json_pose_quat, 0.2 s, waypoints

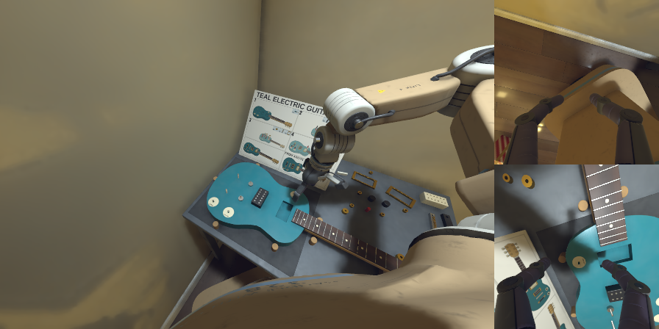R 314 -319 858, 4 -1 -100, -35 94 -2, 81, tips 0 -49 146, 0 48 147. L 50 330 430, 0 0 -100, 84 -54 0, 40, tips 0 28 146, 0 -28 147. Base. Head -20 49. Camera 95 -27 1343, 62 -23 -75, -34 -94 0
{"right": {"position": [0.314, -0.319, 0.858], "rotation": [0.019, -0.177, 0.984, -0.008], "gripper": 0.081, "thumb": [0.000, -0.049, 0.146], "index": [0.000, 0.048, 0.147]}, "left": {"position": [0.050, 0.330, 0.430], "rotation": [0.001, 0.878, 0.479, 0.000], "gripper": 0.040, "thumb": [0.000, 0.028, 0.146], "index": [0.000, -0.028, 0.147]}, "base": [0.000, 0.000, 0.000], "head": [-0.351, 0.849]}

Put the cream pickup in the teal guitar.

{"right": {"position": [0.295, -0.368, 0.858], "rotation": [0.020, -0.117, 0.993, -0.015], "index": [0.000, 0.048, 0.146]}, "left": {"position": [0.050, 0.331, 0.430], "rotation": [0.002, 0.878, 0.479, 0.000], "index": [0.000, -0.028, 0.146]}, "base": [0.000, 0.000, 0.001]}
